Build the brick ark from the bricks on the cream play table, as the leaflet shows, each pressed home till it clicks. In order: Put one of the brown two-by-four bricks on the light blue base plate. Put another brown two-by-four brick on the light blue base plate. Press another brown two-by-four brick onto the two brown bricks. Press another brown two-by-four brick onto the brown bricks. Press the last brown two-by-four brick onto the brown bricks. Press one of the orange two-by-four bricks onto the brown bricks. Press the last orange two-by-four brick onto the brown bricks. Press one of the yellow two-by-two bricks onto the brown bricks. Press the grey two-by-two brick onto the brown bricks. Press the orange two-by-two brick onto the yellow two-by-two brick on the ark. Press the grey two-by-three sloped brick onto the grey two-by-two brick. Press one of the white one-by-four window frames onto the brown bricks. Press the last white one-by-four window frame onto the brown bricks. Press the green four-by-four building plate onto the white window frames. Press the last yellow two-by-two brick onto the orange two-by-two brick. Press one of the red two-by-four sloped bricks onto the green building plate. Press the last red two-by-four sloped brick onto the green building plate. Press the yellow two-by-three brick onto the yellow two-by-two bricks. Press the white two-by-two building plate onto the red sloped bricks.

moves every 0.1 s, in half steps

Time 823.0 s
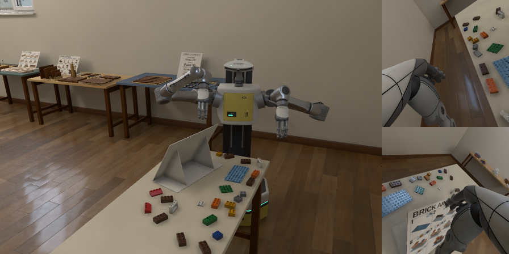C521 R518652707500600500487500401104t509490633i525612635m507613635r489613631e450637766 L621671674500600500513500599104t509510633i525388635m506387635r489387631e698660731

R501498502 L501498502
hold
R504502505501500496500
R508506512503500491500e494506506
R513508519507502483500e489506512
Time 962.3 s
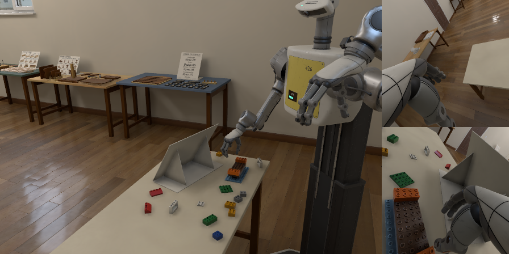C521 R556705680500600498406499466056t513515634i525586636m507587635r489544571e637596709 L578566434500600500595500532104t509510633i525388635m506387635r489387631e667571418

R514506573501538502500
R512506574503540501500
R510506575502540499500
R508506573502538499500
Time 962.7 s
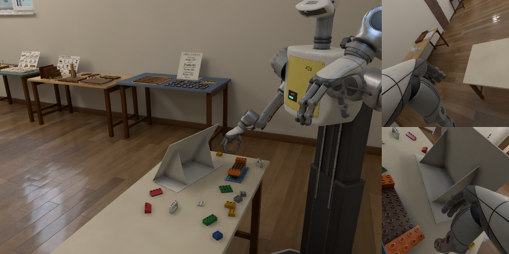C521 R558706695499600499400499494056t513515634i525586636m507587635r489544571e645598704 L578566434500600500595500532104t509510633i525388635m506387635r489387631e667571418

R503508573502538499500e509510491
R499510572502538499500
R492510570502538499500
R487512568502538499500
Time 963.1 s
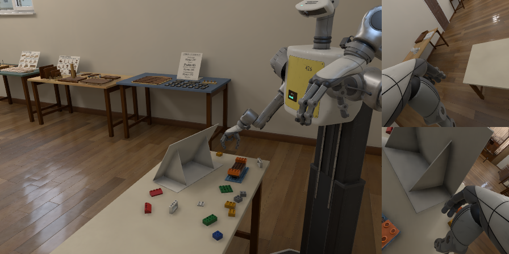C521 R557708710499600499402500522056t513515634i525586636m507587635r489544571e646600703 L578566434500600500595500532104t509510633i525388635m506387635r489387631e667571418

R477512565502538499500
R472514560502538499500
R462518557502538499500
R457522554502538499500e449528506
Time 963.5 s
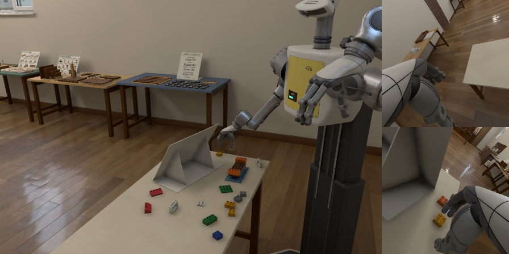C521 R550712723500600499412500548056t513515634i525586636m507587635r489544571e640605704 L578566434500600500595500532104t509510633i525388635m506387635r489387631e667571418

R457528548502534499500
R458532539502528499500
R468534525502520499500
R481530513502512499500
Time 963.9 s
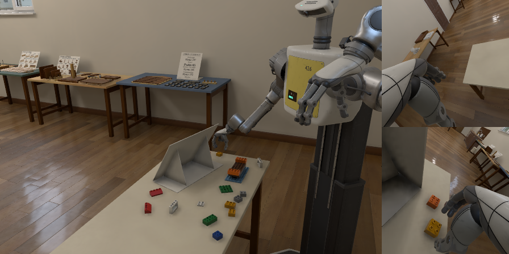C521 R543719731500600499423500563056t513515634i525586636m507587635r489544571e630612703 L578566434500600500595500532104t509510633i525388635m506387635r489387631e667571418

R493518504
R498506501
R502500499500500500500
hold
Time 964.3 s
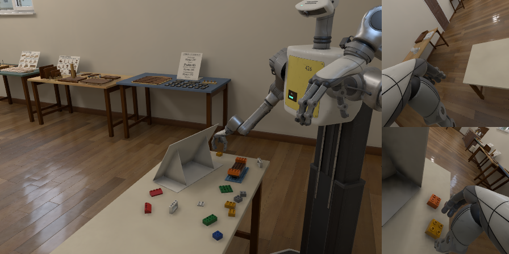C521 R542721731500600500423500564056t513515634i525586636m507587635r489544571e628615702 L578566434500600500595500532104t509510633i525388635m506387635r489387631e667571418

hold
R499504498t500502500i500498500m500498500
R499510496502498499500t501505500i500495500m500495500
R499522496t501508500i500492500m500492500
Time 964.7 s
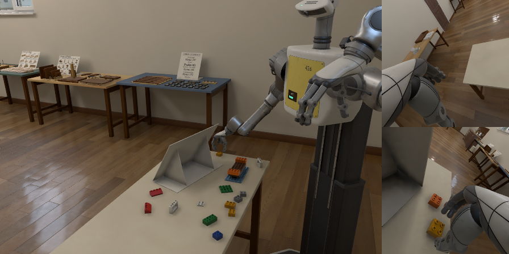C521 R542722731500600500423500564049t513518634i525583636m507583635r489544571e628616701 L578566434500600500595500532104t509510633i525388635m506387635r489387631e667571418

R499530498t502510501i500490500m500490500
R500524500t502510501i500489500m500489500
R502514499t502510500m500489500
Rt501504500i500495500m500495500
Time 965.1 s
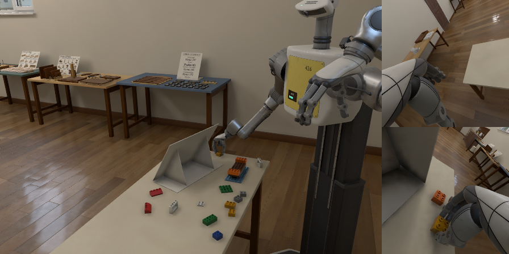C521 R542727730500600500423500564028t515528635i525572636m507572636r489544571e626620699 L578566434500600500595500532104t509510633i525388635m506387635r489387631e667571418

Rt501507498i500496499m500497499
Rt502520494i499490497m499492496r500500498
Rt503532489i498485495m499486494r500500497
Rt503533488i498484495m499485494r500500497
Rt504534487i498482494m499483493r500500497
